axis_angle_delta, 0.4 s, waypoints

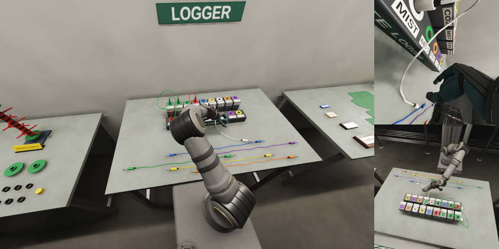R 482 -176 936, -45 -54 -71, 76 -64 1, 13, tips 13 21 104, 13 58 105, 5 36 62. Base. Camera 16 147 1546, 63 -10 -77, -16 -99 0

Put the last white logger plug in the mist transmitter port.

position: -6.2 -7.1 0.0; rotation: -0.01 0.03 1.00 16.1; gripper: 1.4; index: 0.0 0.1 0.0; middle: 0.0 0.0 0.0
base: 0.0 0.0 0.0
